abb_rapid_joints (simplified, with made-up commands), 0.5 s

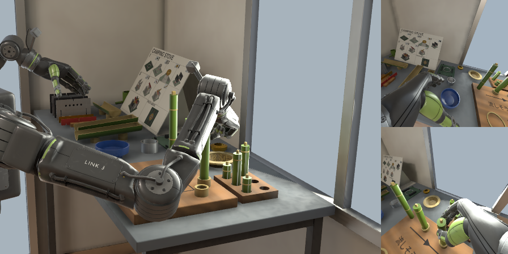R joints 62 49 -31 91 80 -76 40, 569 -233 174, -1 60 -80, 100 1 0, 18, tips 15 28 124, 21 63 126, 4 60 125, -10 40 66, -21 39 59. L joints 39 69 -8 124 81 -73 72, 449 250 217, 17 -68 -71, -97 -25 1, 96, tips 15 12 123, 21 -106 124, 4 -106 125, -13 -107 122, -28 -104 102. Torso joints 249. Base. Camera -388 -1268 582, 63 73 -27, 76 -65 2
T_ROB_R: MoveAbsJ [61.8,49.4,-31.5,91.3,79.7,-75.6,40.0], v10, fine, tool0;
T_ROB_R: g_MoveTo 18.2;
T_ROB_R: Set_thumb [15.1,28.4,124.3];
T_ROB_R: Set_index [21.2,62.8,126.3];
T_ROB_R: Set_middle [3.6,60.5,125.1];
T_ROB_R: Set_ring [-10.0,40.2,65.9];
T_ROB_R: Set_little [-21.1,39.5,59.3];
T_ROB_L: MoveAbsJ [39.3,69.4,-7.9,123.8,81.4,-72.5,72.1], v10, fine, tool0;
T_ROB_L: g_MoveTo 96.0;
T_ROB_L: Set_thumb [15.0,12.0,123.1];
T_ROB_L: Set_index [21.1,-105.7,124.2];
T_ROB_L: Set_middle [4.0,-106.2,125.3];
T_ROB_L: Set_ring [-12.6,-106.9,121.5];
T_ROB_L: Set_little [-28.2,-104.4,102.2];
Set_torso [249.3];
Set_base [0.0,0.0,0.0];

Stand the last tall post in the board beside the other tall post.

T_ROB_R: MoveAbsJ [65.0,48.5,-31.7,89.6,80.0,-78.1,40.3], v40, fine, tool0;
T_ROB_R: g_MoveTo 38.2;
T_ROB_R: Set_thumb [15.0,15.8,124.5];
T_ROB_R: Set_index [21.1,76.2,125.4];
T_ROB_R: Set_middle [4.6,73.8,125.1];
T_ROB_R: Set_ring [-10.1,40.2,65.6];
T_ROB_R: Set_little [-21.5,39.5,59.2];
Set_base [0.0,0.2,0.0];
